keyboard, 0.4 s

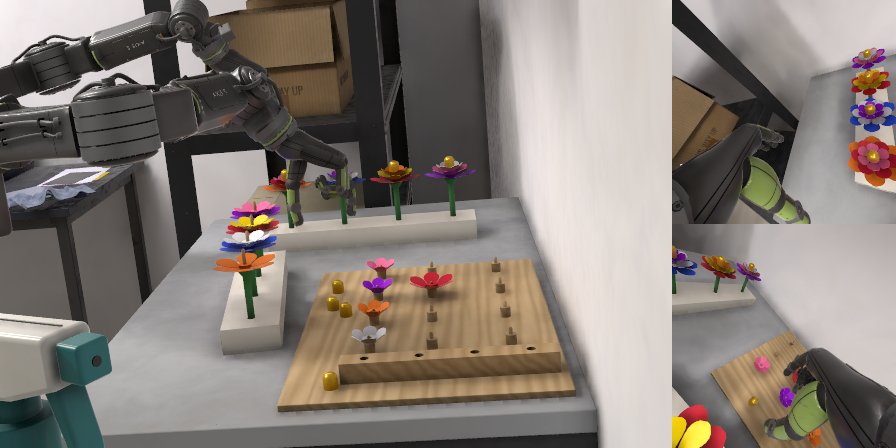R -51 343 1475, 1 100 2, 96 -2 28, 45, tips 15 6 125, 15 88 126, 7 43 74, -10 40 66, -21 39 59. L -184 247 1926, 0 100 0, -80 0 -60, 96, tips 15 12 123, 21 -106 124, 4 -106 125, -13 -107 122, -28 -104 102. Base. Camera 482, -2 24 97, 100 10 0

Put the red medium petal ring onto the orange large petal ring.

R> d78 f33 s30 k1 e13
